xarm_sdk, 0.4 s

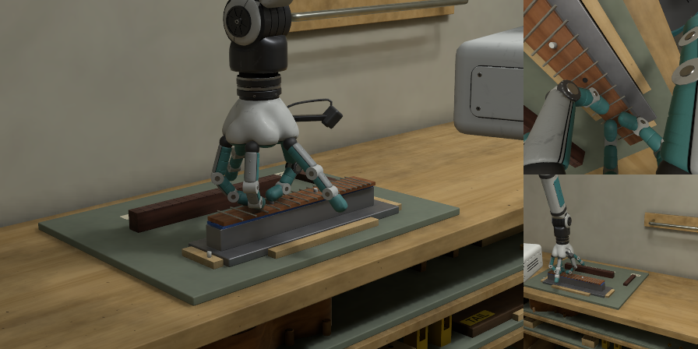R 540 -38 68, 0 0 -100, 25 97 0, 20, tips 0 -17 131, 113 -37 129, 11 15 132, -11 15 133, -113 -37 129. Base. Camera -120 904 415, 55 -79 -26, -82 -57 -2
arm.set_servo_cartesian([540.0, -37.6, 67.5, -180.0, -0.1, 165.5])
arm.set_gripper_position(107)
arm.move_thumb(0.0, -17.3, 131.2)
arm.move_index(113.0, -36.6, 128.9)
arm.move_middle(10.7, 14.7, 132.5)
arm.move_ring(-11.0, 14.7, 132.6)
arm.move_little(-112.6, -36.5, 129.1)
base.move(0.0, 0.0, 0.0)

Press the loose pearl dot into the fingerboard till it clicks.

arm.set_servo_cartesian([539.2, -37.1, 61.3, -180.0, -0.1, 165.4])
arm.set_gripper_position(111)
arm.move_thumb(0.0, -18.3, 132.6)
arm.move_index(113.1, -36.6, 128.8)
arm.move_middle(11.1, 14.6, 132.4)
arm.move_ring(-11.4, 14.8, 132.7)
arm.move_little(-112.8, -36.7, 129.4)
base.move(-0.1, 0.0, 0.0)
